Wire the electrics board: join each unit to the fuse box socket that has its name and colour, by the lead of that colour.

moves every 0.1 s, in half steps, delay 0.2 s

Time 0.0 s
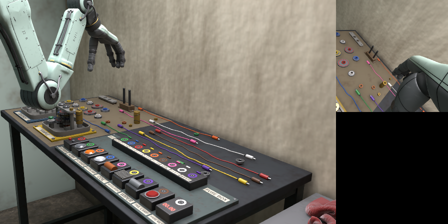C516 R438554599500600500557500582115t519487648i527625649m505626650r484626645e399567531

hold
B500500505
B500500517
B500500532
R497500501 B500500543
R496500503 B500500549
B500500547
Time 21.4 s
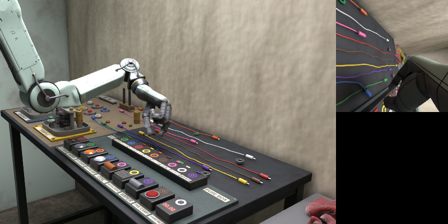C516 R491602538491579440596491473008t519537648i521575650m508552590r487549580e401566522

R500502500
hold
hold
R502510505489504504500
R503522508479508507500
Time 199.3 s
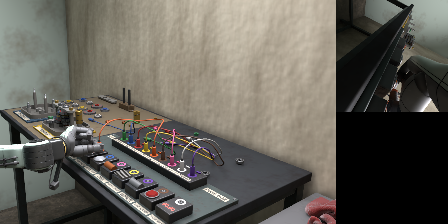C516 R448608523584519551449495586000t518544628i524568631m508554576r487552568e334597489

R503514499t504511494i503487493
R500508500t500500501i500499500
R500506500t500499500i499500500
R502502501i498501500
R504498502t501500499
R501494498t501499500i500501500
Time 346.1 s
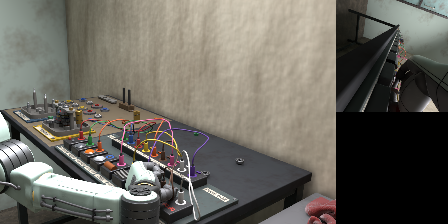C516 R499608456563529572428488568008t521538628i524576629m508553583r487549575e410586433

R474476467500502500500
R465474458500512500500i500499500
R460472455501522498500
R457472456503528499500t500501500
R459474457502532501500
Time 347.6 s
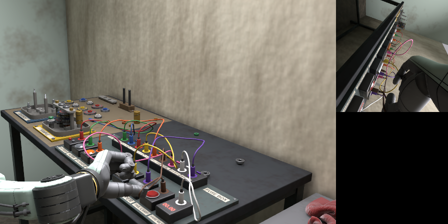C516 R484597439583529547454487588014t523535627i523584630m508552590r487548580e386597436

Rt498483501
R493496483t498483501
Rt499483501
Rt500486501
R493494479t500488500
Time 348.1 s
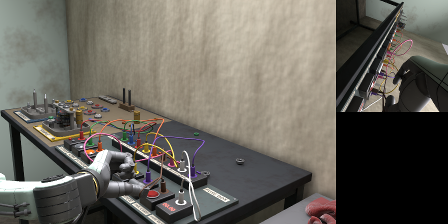C516 R484597439583529548454487588019t522531628i523584630m508552590r487548580e386597436

Rt501488500
hold
Rt501487501
Rt501487501
Rt501486501
hold
hold
R492496480t501486501
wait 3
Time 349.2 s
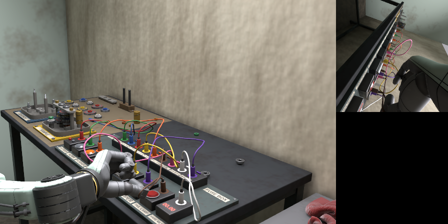C516 R484597439583529547454487588017t526532627i523584630m508552590r487548580e386597436

hold
R494486490498512508500
R494474499495520518500
R494468508494526526500
R497464514493528528500
R501464516493528528500t499488501
R502464519493528528500
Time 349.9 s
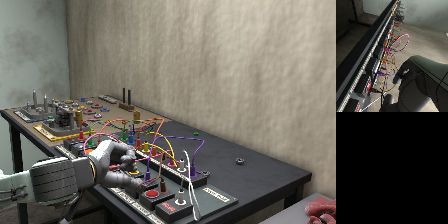C516 R484593442583540538465484592020t527530627i523584630m508552590r487548580e384599439

R505464521494528526500t499491500
R507464521494528526500
R512464521495526529500
R513464522495526529500
R515464523493526528500
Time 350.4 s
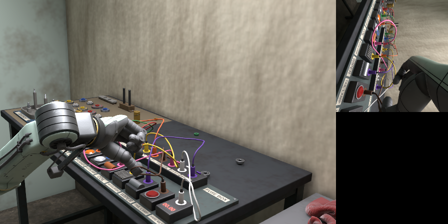C516 R486586448576563516493484598024t528525628i523584630m508552590r487548580e386599443

R515466523493526528500
R517464524493526528500
R519464525491526527500
R519464525491524527500
R519470525494522526500t497501500
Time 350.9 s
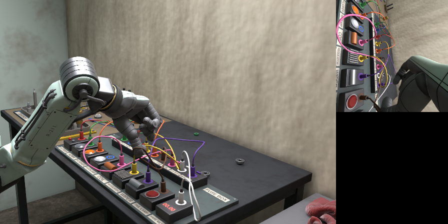C516 R490580454557582497520490598025t528524628i523584630m508552590r487548580e399594444

R516484517496514516500t496508500
Rt497509500
Rt498506500
R496500498500500500500t499503501
R497500505t499499501i500499500
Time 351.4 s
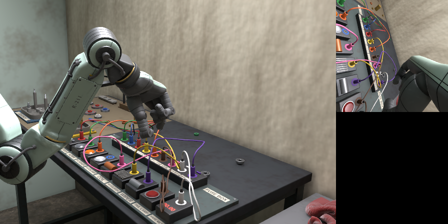C516 R494575459540591485536499593024t523526628i523584630m508552590r487548580e412588447

R490500529t500502500i501495500
R479496555t500504500
R468494578i500495500
R461492595t500504500i500496500
R460492601
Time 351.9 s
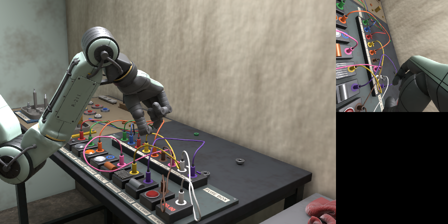C516 R491574465540591485536500593018t522530629i523580630m508552590r487548580e411589450

R460492601t500502500i500499500
R460494601t500502500
R460496601t500501499i500497499m500500499r500500499
R460498601t500499500i500500501m499500500r500501500
R460498601t500501500i500499500m499500500
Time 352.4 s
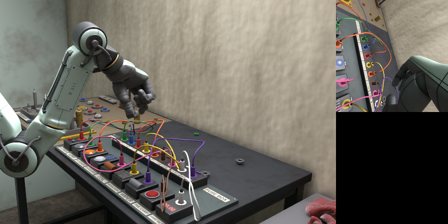C516 R480572492540590485536500593011t522534629i523577630m508552590r487548580e407591465

R460498601i500501500m500500501r500500501
R460500601
R459500600502500501500
R459498600503500504500
R460498601506502510500
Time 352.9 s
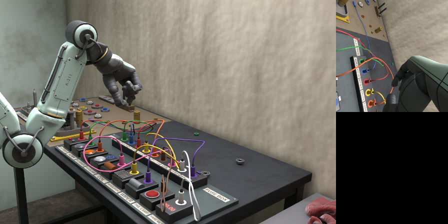C516 R470572520540591485536500593010t522536629i524577630m508552590r487548580e401592479

R461500599510504516500
R462500597512506517500
R462500597512506520500
R461500599512506520500
R461500599512506520500
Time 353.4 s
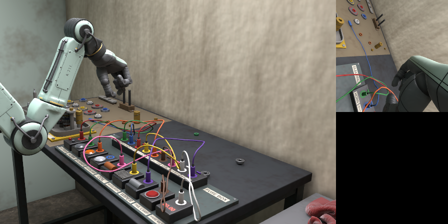C516 R458572548529595488540499592010t522536629i524577630m508552590r487548580e399588494

R462500597512506520500
R462502597513506518500
R462510597513506518500
R463518596512506520500
R465534592512506520500
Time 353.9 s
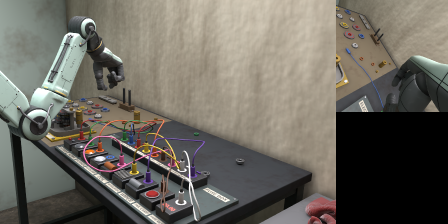C516 R447573576511599497546498589010t522536629i524577630m508552590r487548580e397583506

R468546587512506517500
R471560580512506517500
R474568574513506518500
R474576570515506519500
R475578568513506518500
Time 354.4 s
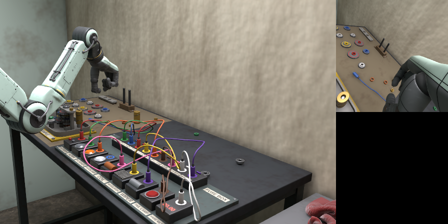C516 R436583601493600506551498586010t522536629i524577630m508552590r487548580e393581513

R476580566512508520500
R477580563513508518500
R483580547511506514500
R490570529508504511500
R496542512506502505500
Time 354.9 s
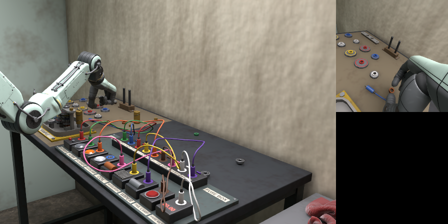C516 R428604621476595517557500582010t522536629i524577630m508552590r487548580e389582514

R502516501
hold
hold
hold
hold
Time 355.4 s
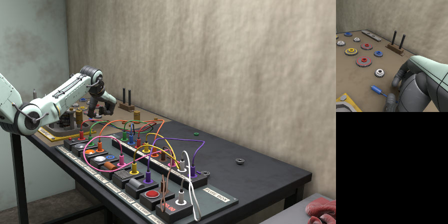C516 R426614625471593521558500581010t522536629i524577630m508552590r487548580e388583513

R488506510499502497500
R477514520497502496500
R472522524496500496500
R475524523496502496500
R483526516497502496500
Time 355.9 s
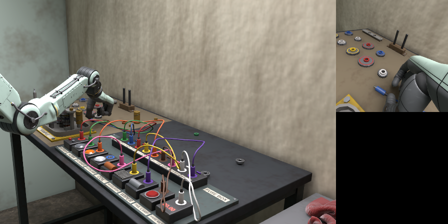C516 R423616628473594520559500581010t522536629i524577630m508552590r487548580e387582514

R491526509
R496516503
hold
hold
R500504500t500501500i500499500
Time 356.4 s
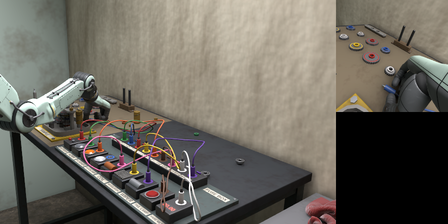C516 R420622631475595518559500581010t522536629i524577630m508552590r487548580e385582516

R500506500t500504500i501495500
hold
Ri500495500
Ri500495500
Rt499502500
Ri500495500
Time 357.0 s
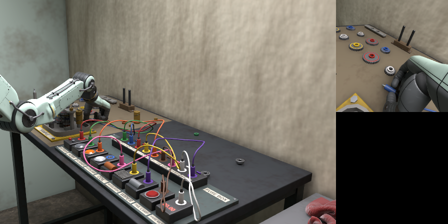C516 R420622631475595519559500580004t523539628i524572630m508552590r487548580e385582516

Rt499499500i500499500
Rt500504498i501495497m500500498r500500498
Rt501510495i502490494m500499496r500500496
Rt502515493i503487492
R500502500m500500496r500500496
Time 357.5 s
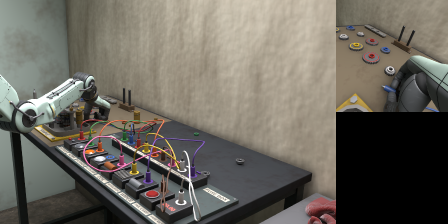C516 R420622631475595519559500580001t522540628i524568630m508552589r487548580e385582516

R500498500t502515494i502487493m500500496r500500497
R500496500m500500496r500500497
R500490500t502510496i500490495m500500496r500500497
R500484500t502506497i499494497m500500496r500501497
R500476500t502505498m500500496r500501497
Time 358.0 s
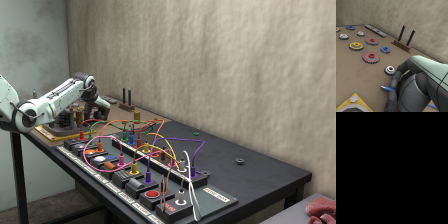C516 R420622631475595518559500580000t522542628i527567630m508552583r487548574e384582516

R500472500i499494497m500500497r500501497
R500480500m500501497r500501497
R500492500
hold
Rm500501499r500502499
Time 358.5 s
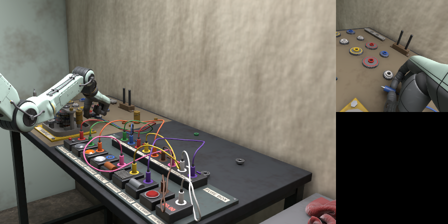C516 R420617631475595519559500580000t523541628i525567630m508552577r487550569e385581516

R500496500501500498500
R502472496499496493500
R504444488498492486500
R509422473498488477500t501507497
R514414455498486472500
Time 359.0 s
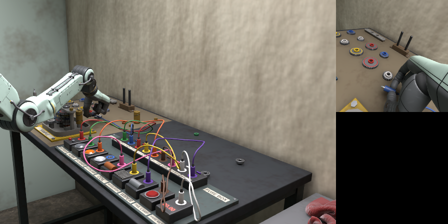C516 R420614630477596518558499581000t523541628i525567630m508554575r487552567e385581517

R518412446498486472500t502509496i502492496
R519414440496486471500t502511495i502491495
R522420435495484470500t502512494i502489494
R522424430496484471500t503513493i502488493
R523436420496484471500t503514493i502486492
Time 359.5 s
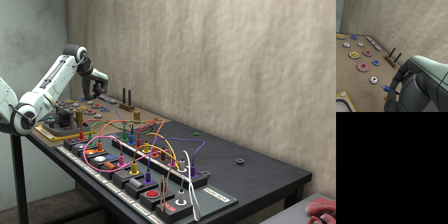C516 R425591618500599516546486588000t523542628i525567630m508554575r487552567e384583514

R525450410495484470500
R527466406496484469500t502516493i500485492
R529480403496484469500t502516492
R529490398496484469500
R530494396496484469500
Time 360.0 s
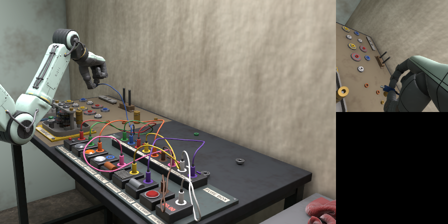C516 R433575596526595516527477594000t523542628i528566630m508554575r487552567e385588505

R529496398496486469500
R527496397496484469500
R525496396496484469500
R528498395497484470500
R528500395497484470500
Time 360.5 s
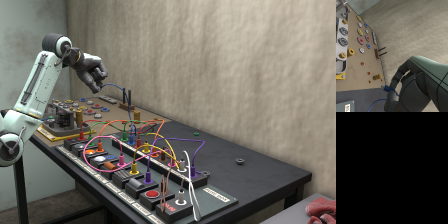C516 R441572568551584520505474597000t523543628i526566631m508554575r487552567e382597486

R525500396496486469500
R523506402495486470500
R522512408496486471500
R523518415498488472500t504516492
R521526419497490474500
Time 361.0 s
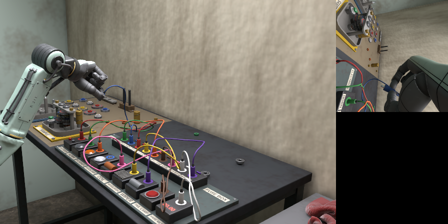C516 R449571540569567528483478596000t523543628i526566631m508554575r487552567e372602467

R519534422496488476500
R518546424497488474500
R517556430497488474500
R516572445497488474500
R514584462497488474500
